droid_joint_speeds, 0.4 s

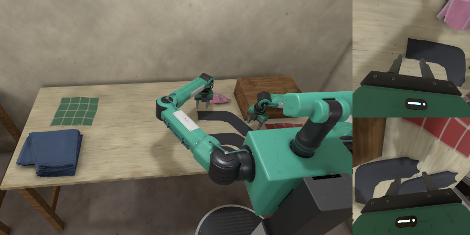R joints 73 35 -87 111 -105 89 -44, 512 -108 91, 0 0 -100, -87 -49 0, 61. L joints 82 29 -94 75 -94 80 -138, 697 170 90, 0 -1 -100, -9 -100 1, 49. Torso joints 631. Base. Camera -359 505 1169, 67 -11 -74, -13 -99 3

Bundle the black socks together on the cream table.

[-0.12, -0.01, -0.07, -0.05, -0.14, -0.11, -0.02, 0.44, -0.11, -0.04, -0.03, -0.11, -0.05, -0.11, -0.05, 0.55, 0.000, 0.000, 0.000, 0.000]
